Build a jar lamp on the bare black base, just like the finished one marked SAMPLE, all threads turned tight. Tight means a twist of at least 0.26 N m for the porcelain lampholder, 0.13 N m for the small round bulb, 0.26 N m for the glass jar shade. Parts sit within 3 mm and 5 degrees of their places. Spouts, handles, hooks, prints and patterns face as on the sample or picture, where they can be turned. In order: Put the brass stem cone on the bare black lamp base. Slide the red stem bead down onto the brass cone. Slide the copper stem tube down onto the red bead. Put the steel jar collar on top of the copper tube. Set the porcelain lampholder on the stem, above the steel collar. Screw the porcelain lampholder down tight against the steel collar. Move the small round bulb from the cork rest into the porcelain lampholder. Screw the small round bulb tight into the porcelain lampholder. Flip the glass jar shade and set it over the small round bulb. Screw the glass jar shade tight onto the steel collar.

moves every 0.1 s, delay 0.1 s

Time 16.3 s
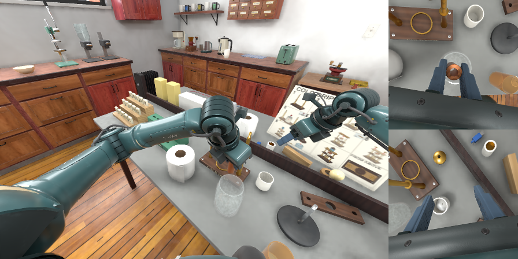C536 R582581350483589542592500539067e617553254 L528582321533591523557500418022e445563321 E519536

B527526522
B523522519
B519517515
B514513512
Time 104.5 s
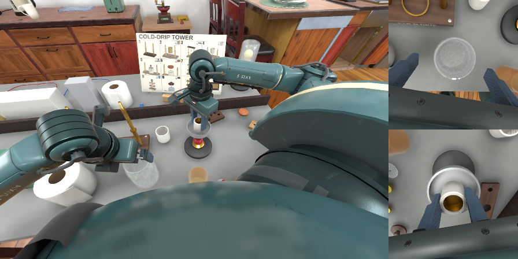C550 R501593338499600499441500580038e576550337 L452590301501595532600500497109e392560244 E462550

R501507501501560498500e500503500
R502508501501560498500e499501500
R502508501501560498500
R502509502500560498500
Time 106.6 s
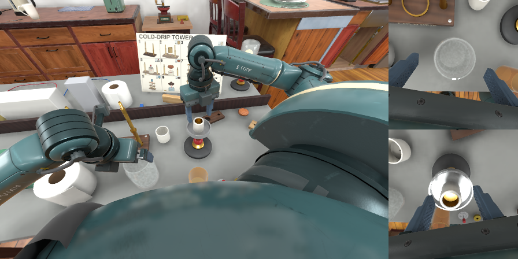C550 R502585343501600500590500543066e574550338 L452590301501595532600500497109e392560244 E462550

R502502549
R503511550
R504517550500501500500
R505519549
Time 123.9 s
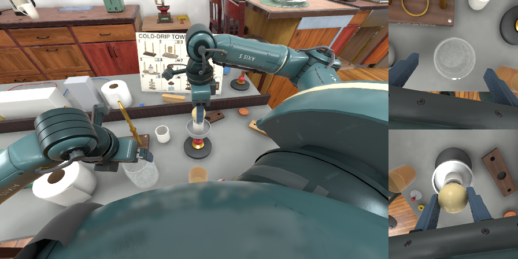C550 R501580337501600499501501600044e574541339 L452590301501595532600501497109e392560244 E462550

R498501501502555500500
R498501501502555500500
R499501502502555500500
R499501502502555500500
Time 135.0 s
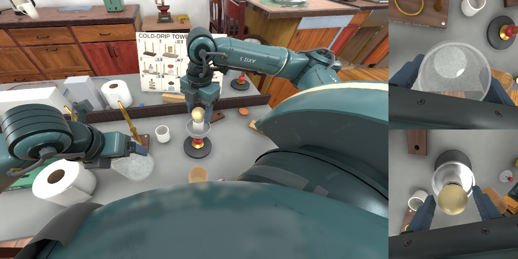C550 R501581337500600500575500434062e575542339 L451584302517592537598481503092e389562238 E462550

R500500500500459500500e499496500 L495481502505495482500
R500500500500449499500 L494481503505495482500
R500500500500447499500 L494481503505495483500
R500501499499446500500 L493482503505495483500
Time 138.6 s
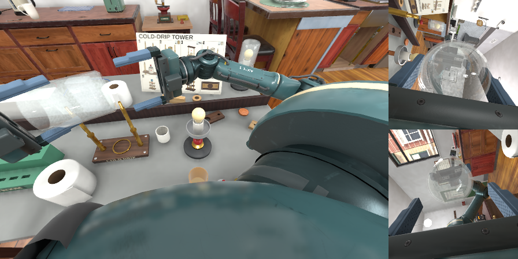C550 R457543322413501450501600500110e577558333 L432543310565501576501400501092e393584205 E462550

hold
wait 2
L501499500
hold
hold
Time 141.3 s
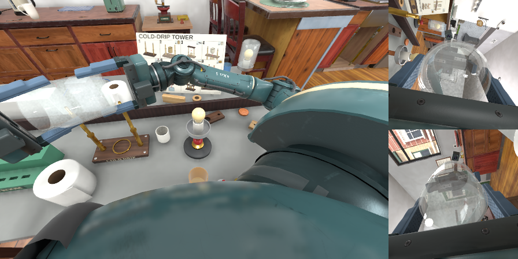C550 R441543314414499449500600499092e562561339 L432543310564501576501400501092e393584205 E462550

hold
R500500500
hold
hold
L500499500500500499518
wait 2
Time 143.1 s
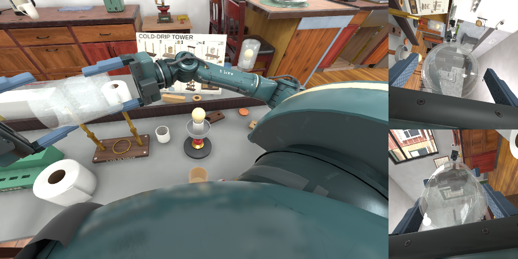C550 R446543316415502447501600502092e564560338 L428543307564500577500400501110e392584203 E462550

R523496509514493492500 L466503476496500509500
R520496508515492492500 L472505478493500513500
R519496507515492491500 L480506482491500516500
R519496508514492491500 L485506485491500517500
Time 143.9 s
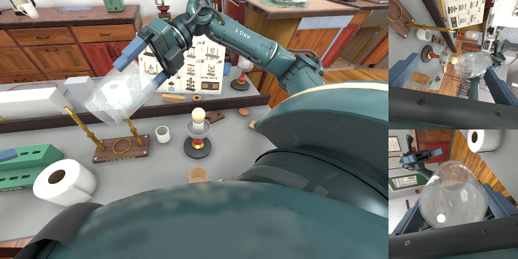C550 R463540323433545441520588544092e568545341 L409547292556540572537410521110e381568190 E462550

R519493506514492491500 L488506486491500517500
R519493506514492491500 L487506486491500517500
R520494507514492492500 L487506485491499517500
R520495508514492492500 L487505485490499517500
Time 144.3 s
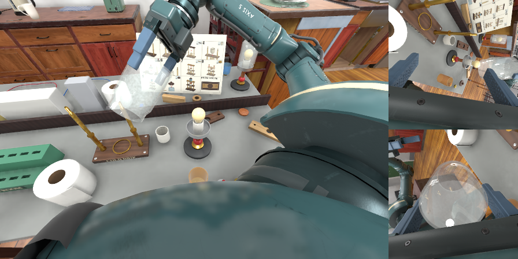C550 R471538326447565445524573564092e565539343 L404550286543562566558425532110e378560189 E462550

R521496508514492491500 L487505485490500517500
R521498508515492491500 L488505485491500517500
R521499508515492491500 L488505485491499517500
R522501508514492491500 L487504484491499517500
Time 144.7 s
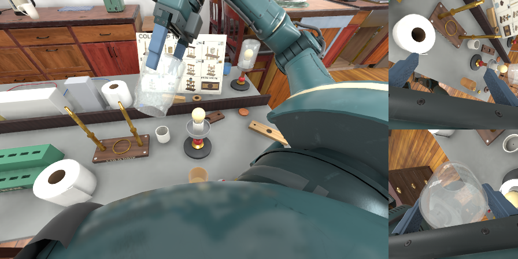C550 R480537329463582456524554580092e563534344 L399552280526578556574446541110e376553188 E462550

R522503508514492491500e503488499 L487504485491500517500e497493501
R522504508514493491500e507486498 L487504484490500517500e497491504
R521505508515493491500e507485497 L488504484490499517500
R521507508514492491500e510486495 L487503484490499517500e497485501
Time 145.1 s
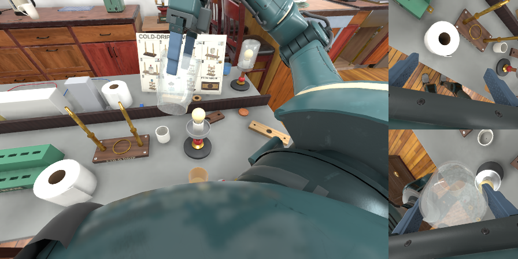C550 R489538333478593471521533592092e564529344 L394554273505589545584472547110e374549189 E462550

R520509508514491491500e509487496 L488503485491500516500e497481496
R520510508514492491500e510489495 L489502487492500515500e498480494
R518511507514493491500e509491496 L493501490495500510500e499487496
R516510507512493492500e509491495 L496500495497499505500e500493499
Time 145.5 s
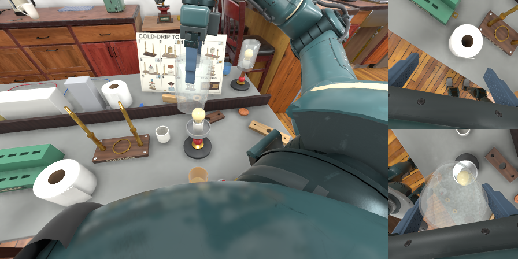C550 R497543336493599490512511599092e567524342 L389555267484593534587497549110e373542188 E462550

R511507505509495495500e507494496 Le500498501
R505502502504498498500e504497498 L500500501500500500500
hold
hold
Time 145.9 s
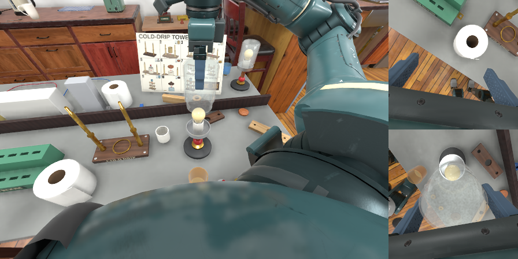C550 R501545338500600500507500600092e570521341 L388555267482593532587500550110e373540188 E462550

hold
R500512500e504500498
R499526499e510501496
R499538499
R499543499
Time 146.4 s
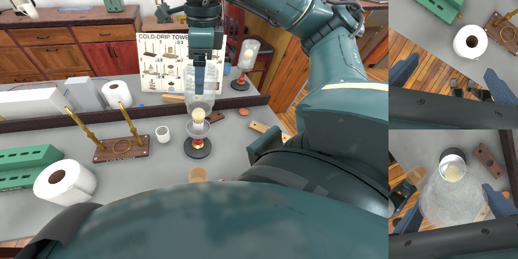C550 R501551338500600500507500600092e572521340 L388555267482593533587499549110e373540188 E462550

R500539499
R500529499
R500514500
hold
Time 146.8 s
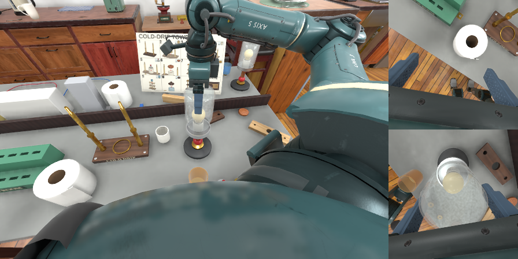C550 R501567338500600500507500600092e575526339 L388555267482593533587499549110e373540188 E462550

R500499500
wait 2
R500502500
R500506500
R500508500
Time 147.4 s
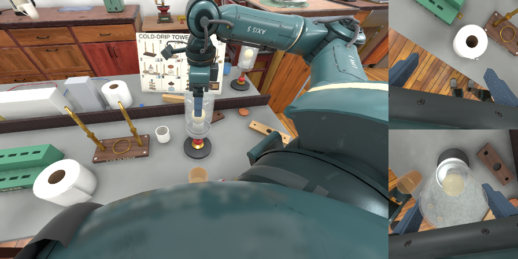C550 R501568338500600500507500600092e575527339 L388555267482593533587499549110e373540188 E462550

R500507500
R500506500
R500506500
hold
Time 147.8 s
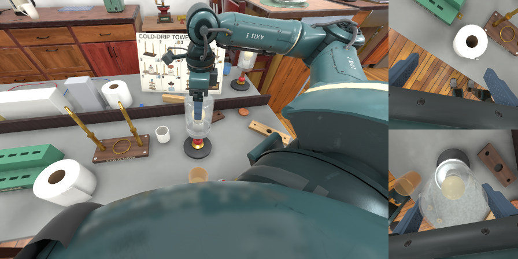C550 R501572338500600500507500600092e576528339 L388555267482593533587499549110e373540188 E462550

hold
hold
R500500500500522500500
R500500500500544500500
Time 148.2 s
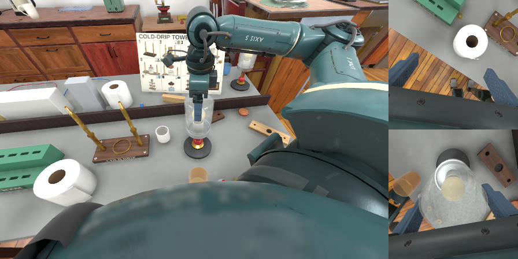C550 R501573338500600500507500600092e576528339 L388555267482593533587499549110e373540188 E462550

R500500500500554500500
R500500500500555500500e501498500
R500500500500555500500
R500500499500555500500
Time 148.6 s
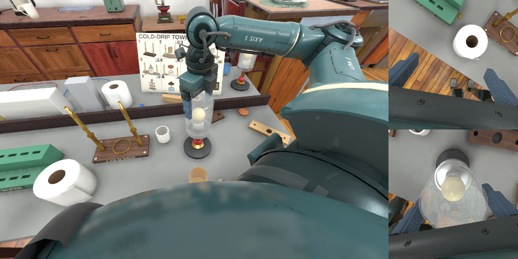C550 R501573338500600500569500572092e575529339 L388555267482593533587499549110e373540188 E462550

R500500499500555500500
R500500499500556501500e502496498
R500500499500555501500
R500500499500555500500
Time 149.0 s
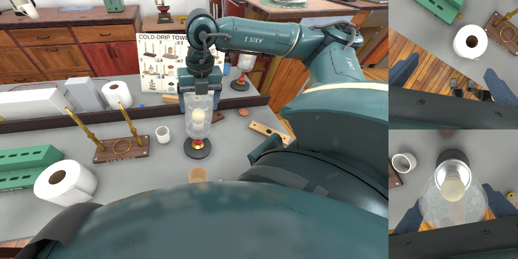C550 R501573338500600500600500502092e576528339 L388556267482593533587499549110e373540188 E462550

R499500499501555500500
R499500499501555500500
R499500499501555500500
R499501499501552500510
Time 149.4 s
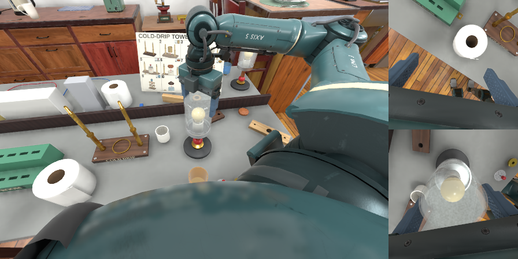C550 R501573337500600500572500430092e576527339 L388555267482593533587499549110e373540188 E462550

R499501499501534500508
hold
R500500501500502500500
R500500501500497500500
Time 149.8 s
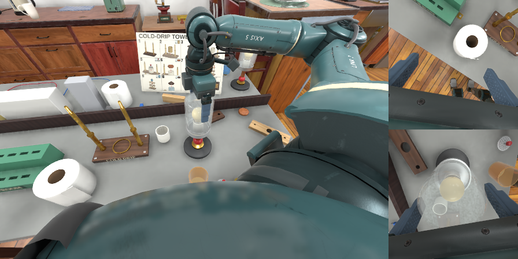C550 R501573337500600500530500405100e576527339 L388555267482593533587499549110e373540188 E462550

R500500500500478500500e500498500
R500500500500458500500
R500499500500447500500
R501500500500446500500
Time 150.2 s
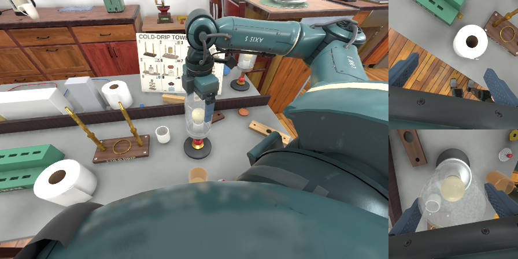C550 R501574337500600500556500417100e576528339 L388556267482593533587499550110e373540188 E462550

R500500500500445500500
R500500500500445500500e500497499
R500500500500444500500
R500499500500445500500
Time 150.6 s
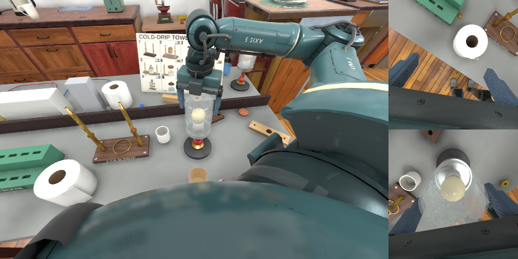C550 R501573337500600500598500481100e576528339 L388555267482593533587499549110e373540188 E462550

R500499500500446500500 L500499500
R500500500500445500500
R500501500500445500500
R500500500500445500500
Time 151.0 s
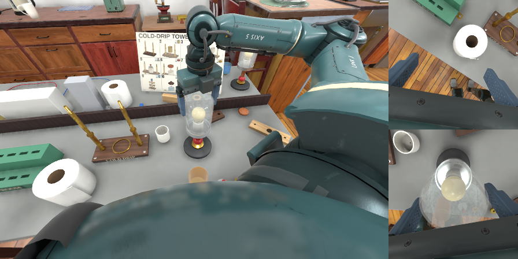C550 R501572337500600500583500556100e576527339 L388554267482593533587499549110e373540189 E462550

R500500500500446500500e500499500
R500500500500445500500
R500500500500446500500
R500500500500446500500
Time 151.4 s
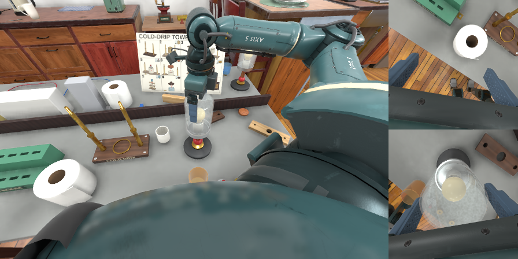C550 R501573337500600500520500598100e576528339 L388555267482593533587499550110e373540188 E462550

R500500500500445500500
R500500500500445500500e498500500
R500500500500445499500
R500500500500446499500
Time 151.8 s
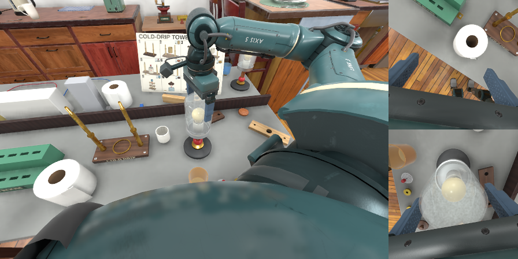C550 R501573337500600500445500583100e576529339 L388555267482593533587499549110e373540188 E462550

R500500501500445500500
R500500500499445500500e502498499
R500500500500445500500
R500500500500445500500
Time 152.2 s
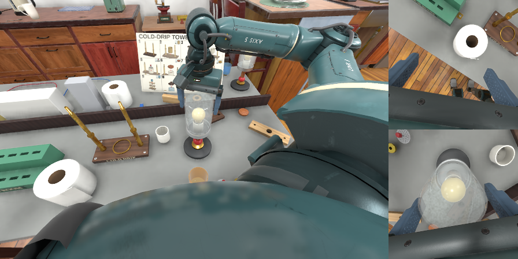C550 R501573337500600500402500521100e575529339 L388555267482593533587499549110e373540188 E462550

R500500500500446500500
R500500500500446500500
R500500500500445499500
R500500500500445499500e499500501
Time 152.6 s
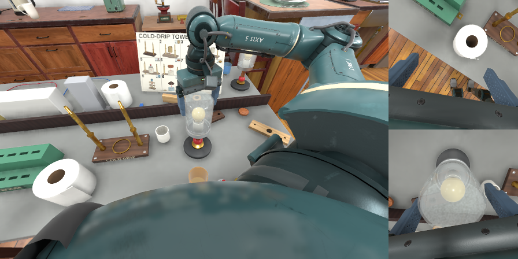C550 R501573337500600500416500446100e575529339 L388555267482593533587499549110e373540188 E462550

R500500500500445500500
R500500500500449500500
R500501500500467500500
R500500501500487500500
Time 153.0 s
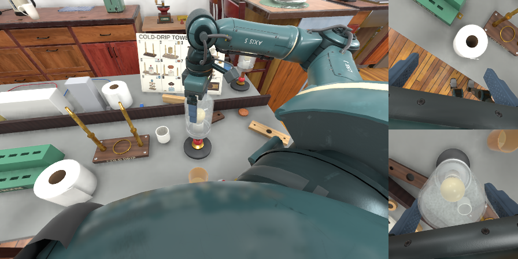C550 R501574337500600500477500403100e575531339 L388556267482593533587499549110e373540188 E462550

hold
R500500500500500500460
R500500500500501500460
R500500500500500500460
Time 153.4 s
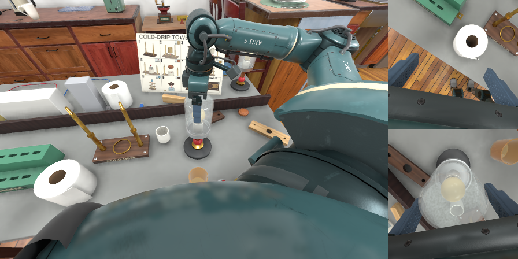C550 R501574338500600500489500401099e575531339 L388556267482593533587499549110e373540188 E462550

R500500500500500500460
R500500500500504500490
R500500500500523500490
R500501500500544500490e500497499
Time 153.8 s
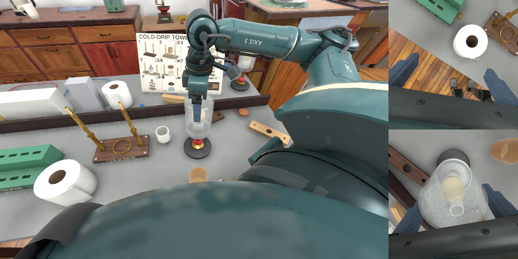C550 R501574338500600500487500401091e575531339 L388556267482593533587499549110e373540188 E462550

R500501500500555500500
R500502500500558500500
R500502500500558500500
R500502500500558500500
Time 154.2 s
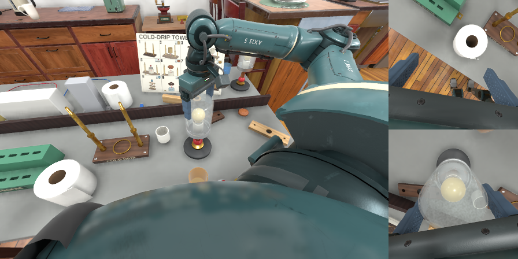C550 R501574338500600500426500433091e575530339 L388556267482593533587499549110e373540188 E462550

R500503499500558500500e500498499
R499503499500558500500
R499503499500558500500
R499504499500558500500
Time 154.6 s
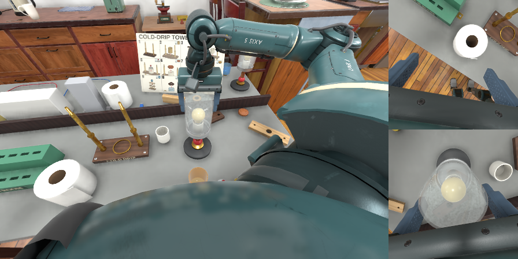C550 R501574338500600500400500509091e575530339 L388556267482593533587499549110e373540188 E462550

R499504499500557500500
R499504500501558500500e501497499
R499505500501558500500
R499505500501558500500
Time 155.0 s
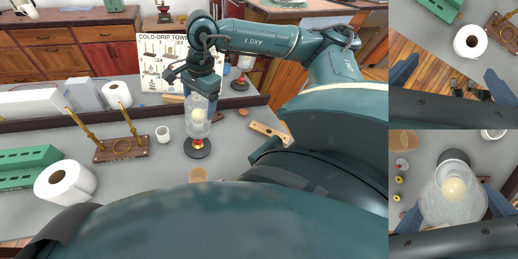C550 R501574338500600500440500580091e576529339 L388555267482593533587499549110e373540188 E462550

R499505500501558500500
R498506500501558500500
R498506500500558500500
R499506500500558500500e498500500
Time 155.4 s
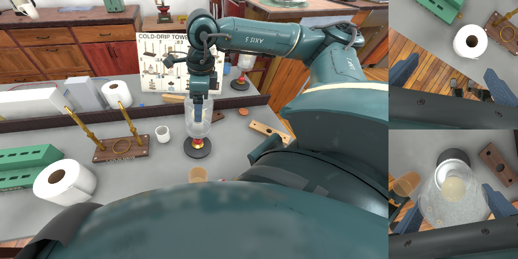C550 R501574338500600500517500598091e576529339 L388555267482593533587499549110e373540188 E462550

R499507500500558500500e500497499
R499507501500558500500
R499507501500558499500
R499508501500560499500
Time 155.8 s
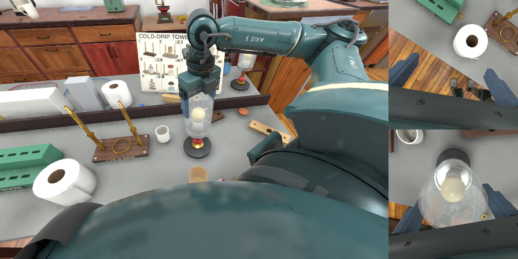C550 R501573338499600500584501555091e576527339 L388555267482593533587499549110e373540189 E462550

R501508501500560499500
R502509501500557499500
R502509501500537499500
hold
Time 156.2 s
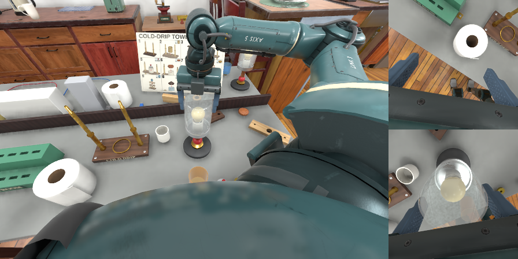C550 R500573338500600500598500478091e576528340 L388554267482593533587499549110e373540189 E462550

R501509501500504499500
hold
hold
R501509501500525500500
R501509501500544500500e501498499
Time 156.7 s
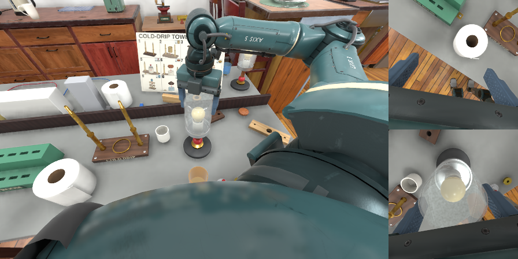C550 R500573338500600500594500466091e576528340 L388554267482593533587499549110e373540189 E462550

R501509501500536500500e501498499
R501509501500516500500
hold
hold
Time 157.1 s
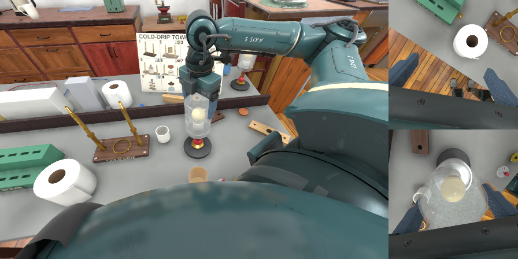C550 R501574338500600500573500432091e576527339 L388555267482593533587499549110e373540189 E462550

R501505501
R501501501500503500518
R501500501
hold
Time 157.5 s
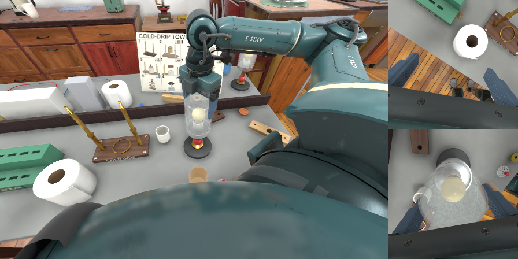C550 R501574338500600500573500431095e576527339 L388555267482593533587499549110e373540188 E462550

hold
R500498499
R500489500
R500477500
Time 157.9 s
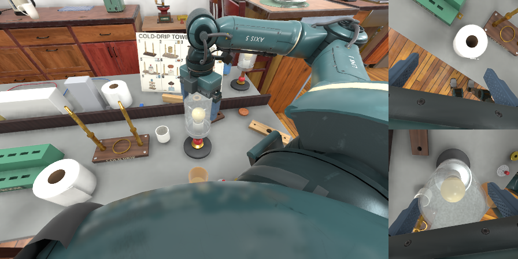C550 R501573337500600500572500430109e576527339 L388555267482593533587499549110e373540188 E462550

R501465500
R505459501500500501500
R518465505499500504500
R533476509498500507500
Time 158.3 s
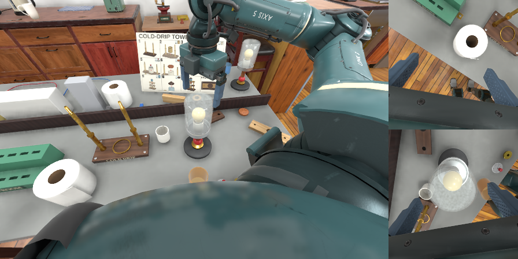C550 R502558338498600500572501430109e576524339 L388555267482593533587499549110e373540188 E462550

R544487511497500508500
R547493512497500509500
R545495512497500509500
R541496511498500509500
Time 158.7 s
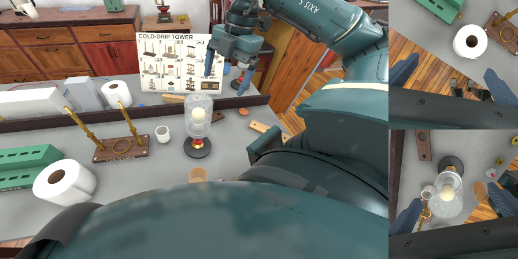C550 R520553343486599496571507430109e592527327 L388555267482593533587499549110e373540188 E462550

R533497509498500507500
R524498506499500504500
R512499503499500502500
hold
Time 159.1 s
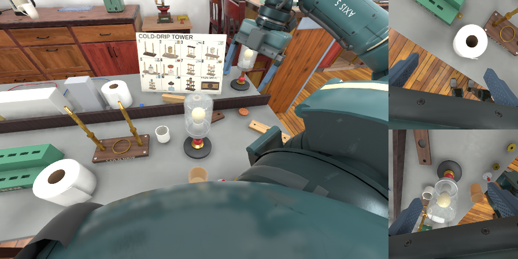C550 R532552346477597494570512430109e603531315 L388555267482593533587499549110e373540188 E462550

hold
R500500500
hold
hold
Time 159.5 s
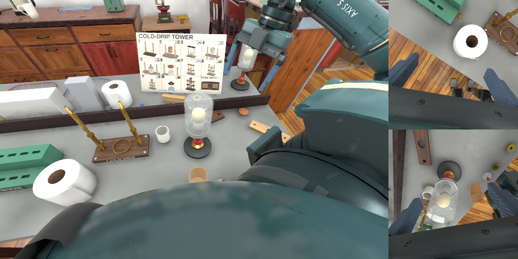C550 R533552346476597493570512430109e604531314 L388555267482593533587499549110e373540188 E462550

hold
hold
hold
hold
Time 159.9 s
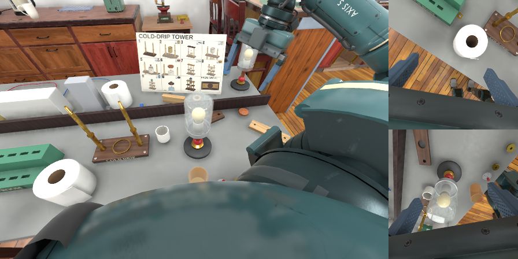C550 R533552346476597494570512430109e604531314 L388555267482593533587499549110e373540188 E462550

done
